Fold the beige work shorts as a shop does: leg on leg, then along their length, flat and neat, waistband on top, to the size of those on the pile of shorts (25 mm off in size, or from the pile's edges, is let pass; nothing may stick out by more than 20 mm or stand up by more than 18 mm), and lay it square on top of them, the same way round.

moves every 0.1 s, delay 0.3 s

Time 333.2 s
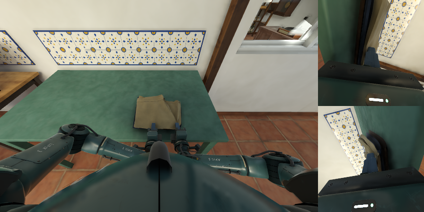C548 R526634335499526597500597474000e597595270 L493632336500524597499403524000e425588292 E500548

L500501501499500500500
hold
R500498501 L499498501
R500494501 L499495501
R499489501 L498489501499500501500
R497484500 L497484501
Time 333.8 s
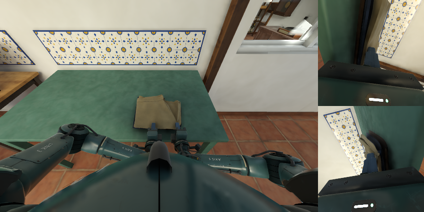C548 R526633335499526597500597474000e597595270 L493632336500525597499403525000e425588293 E500548

R494483500 L494483500499500500500
R492485501 L491486500
R487489501 L487489501499500500500
R483492500 L484493500
R485496500 L485496500
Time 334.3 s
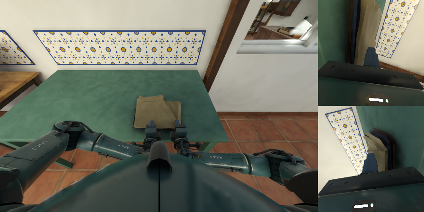C548 R524626336499526597500597474000e597595271 L491625336500527596500404527000e421585294 E500548

R489498500 L489498500e492494501
R495499500 L495499500
hold
L500500500
hold
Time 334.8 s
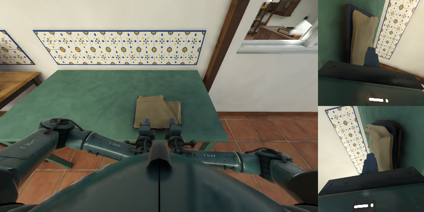C548 R518624336499526597500597474000e592597273 L484622336500527596500404527000e415581294 E500548

hold
R500508501 L500507501
R500519503500501500500e495502501 L500517502501500500500
R500522503 L500521502
R499517501 L500517501
R499513499 L500512500
R500509500 L500508499
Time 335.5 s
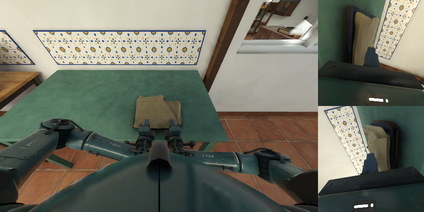C548 R518630337500526597500597474000e590598273 L484628337500526597500403526000e416583293 E500548

R501506500 L500505500
L500503500
L500502500
L500502500500499500500
hold
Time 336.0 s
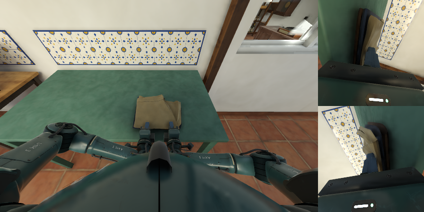C548 R518633337500525597500597475000e589599272 L485632337500526597500403526000e417585292 E500548

L500501500
hold
hold
R501493500 L500492500
R500484500 L500484500
R496479500 L496479500
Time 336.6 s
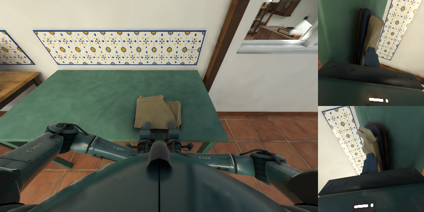C548 R518633337500525597500597475000e589599272 L485632337499525597500403525000e417586292 E500548

R491479500 L491480500e488487504
R484486500 L484486500e484486502
R480497501 L480496500
R483509500 L483509500
R490516500 L490517500
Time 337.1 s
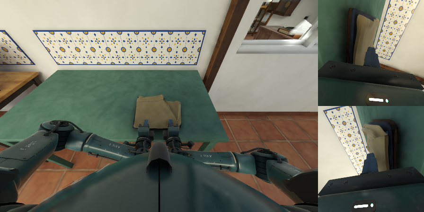C548 R515625336500526597500597474000e588598274 L482624337499526597500403526000e412581293 E500548

R496518499 L496518500
R499516500 L499515500
R500512500e498500501 L500511500
R500508500 L501508499
R500505500 L500505500
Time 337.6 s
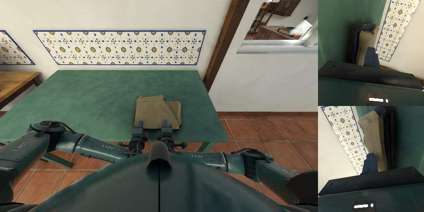C548 R509631336500525597500597475000e582601273 L476629337499526597500403526000e409582290 E500548

R500504499
L500502500
hold
hold
hold
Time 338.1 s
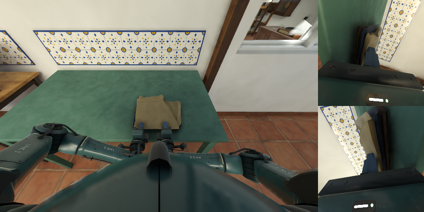C548 R509633337500525597500597475000e581601274 L476632337499525597500403525000e410583290 E500548

R501504500498500499500
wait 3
R500495500 L500493500
R500486500 L500484500
R496480500 L496478501e491487505
R492479500 L491479500
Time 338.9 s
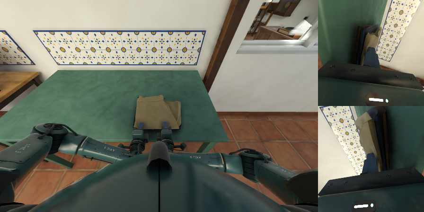C548 R509633337500526597500597474000e581601274 L476631337499525597500403525000e410583290 E500548

R485486500 L484487500
R480496500 L481497500
R484508500 L484508500
R491517500 L491516500
R497519500 L496518500
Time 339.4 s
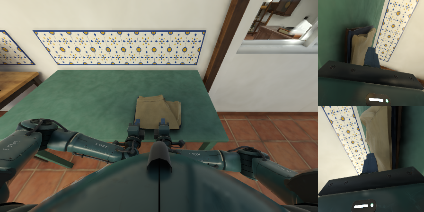C548 R504625336500526596501596474000e577601276 L470623337499526597500403526000e403577290 E500548

R499516500e497501500 L499516500
R499511499 L500512500
R500508500 L500508500
hold
R500505500 L500503499e501498502
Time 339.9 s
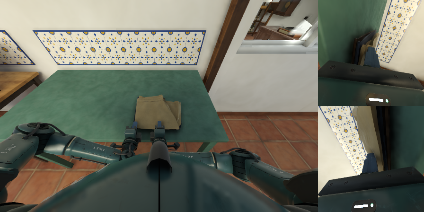C548 R501632337501526597500597474000e574603275 L468631337499526597500403526000e403580288 E500548

hold
hold
hold
hold
hold
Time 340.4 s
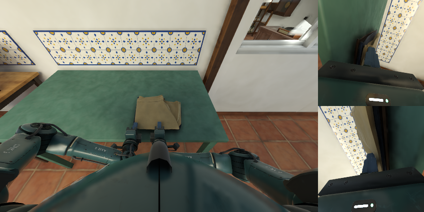C548 R501633337501525597501597475000e573603275 L468632337499525597500403525000e404580288 E500548

R501500500 L500499500
R501495500497499501500 L499495499
R501489501496499501500 L499489499499501500500
R502483502496499500500 L499484498499501500510
R504481503495500500500 L499485496499502500508
R506483505493500501510 L499489493500503500516
R508486508491500501508 L499494490501505500500
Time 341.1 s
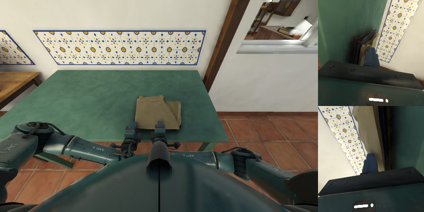C548 R501629337499529596500596471000e576602276 L468628336500526597500403526000e401578288 E500548

R509489509489500500510 L498497488501507500520
R511490510488500500500 L497499487500507500500
R511491510487500500506 L498500486500507500515
R511491511487500500500 L498500486501508500500
R511491510487500500504 L498501486501508500516
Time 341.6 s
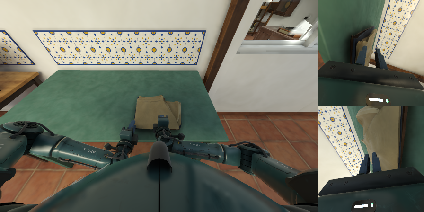C548 R506622341499546589500589454010e580598279 L467625331509526596502403526028e396574286 E500548

R511492511487500500500 L497503487501508500500e487497489
R511494512487500500504 L498504488501509499518e487498487
R510496514487500500500 L499506489501509499500e487498486
R510497515487500500504 L499507489501509500518e488498486
R510497515487500500500 L498508489501509500500e488498485
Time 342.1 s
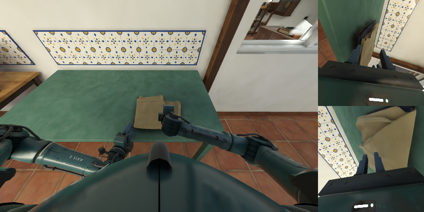C548 R512618346499566575500575434024e584592284 L465625324523524594506403524062e389572280 E500548

R510497515487500500504 L498509489500510500519e488498484
R510497514487500500500 L498509489501510500500e489497486
R509498514487500500500 L498508489501509499510e491498488
R507498511490500500500 L499506491500507499500e494498492
R505498507494500500500 L500504495500505500500
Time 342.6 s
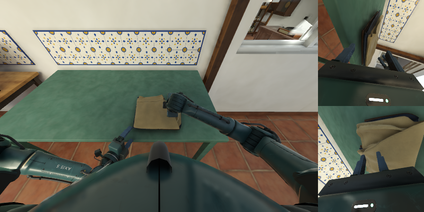C548 R517616354499582558500558418032e584586290 L465629318539522589509403520094e383571273 E500548

hold
hold
hold
R500504498500498500496
R501508496500496500484
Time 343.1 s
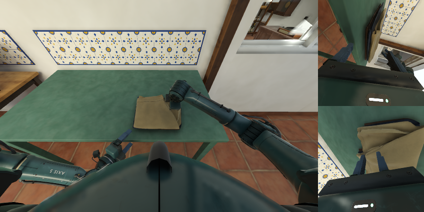C548 R519615357499587549500549413032e583583293 L464631316546522586510402519099e382570271 E500548

R502512492500494500500 L500500500
R502516490501493500488
R501518489501492500500
R501517489501492499493
R501513492501494499500
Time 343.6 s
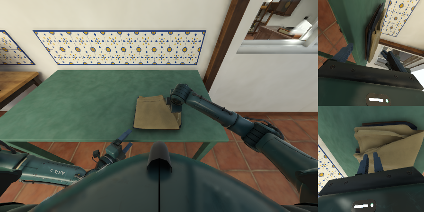C548 R520620355495587549507549413007e586585290 L464631316546522586510402519099e382570271 E500548

R501508495500496500500
R500504498
hold
hold
hold
